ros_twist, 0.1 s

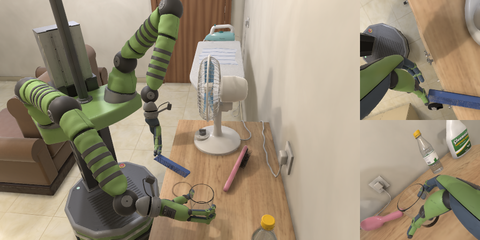R 866 62 944, -8 91 -41, 100 8 0, 84, tips 15 -9 144, 23 89 144, 6 90 144. L 516 105 907, 67 -50 -55, 44 -33 84, 40, tips 15 -14 146, 23 -69 144, 6 -69 144. Camera 1325 -322 1676, -68 47 -56, 60 80 -6

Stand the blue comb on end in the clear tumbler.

right_twist: {linear: {x: 0.000, y: 0.000, z: 0.000}, angular: {x: 0.00, y: 0.00, z: 0.00}}
right_gripper: {position: 0.069}
right_thumb: {thumb_x: 0.000, thumb_y: 0.000, thumb_z: 0.000}
right_index: {index_x: 0.000, index_y: 0.000, index_z: 0.000}
right_middle: {middle_x: 0.000, middle_y: 0.000, middle_z: 0.000}
left_twist: {linear: {x: 0.008, y: -0.003, z: 0.002}, angular: {x: 0.00, y: 0.00, z: 0.00}}
left_gripper: {position: 0.037}
left_thumb: {thumb_x: 0.001, thumb_y: -0.030, thumb_z: 0.002}
left_index: {index_x: 0.000, index_y: 0.030, index_z: 0.000}
left_middle: {middle_x: 0.000, middle_y: 0.029, middle_z: 0.000}
